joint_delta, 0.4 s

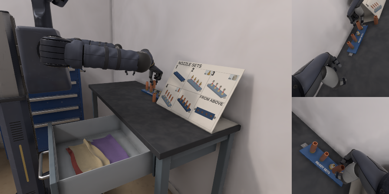R joints 83 15 -83 73 52 -71 56, 674 -11 896, -1 0 -100, 99 10 -1, 9, tips 15 29 124, 15 61 126, 7 45 63, -11 43 56, -22 42 51. L joints 99 54 -103 84 103 -49 -11, 633 275 922, 0 0 -100, -79 61 0, 21, tips 15 -22 124, 15 -72 126, 7 -43 74, -10 -41 66, -22 -39 59. Torso joints 612. Base. Camera 4 -938 1147, 52 80 -30, 84 -54 3

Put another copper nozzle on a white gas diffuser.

R493466502428497529471491t502514496i502486495m500499501r500500500l501499501 L500500500501500500501501t500500500i500500500m500500499r500500500l500500500 B500500500
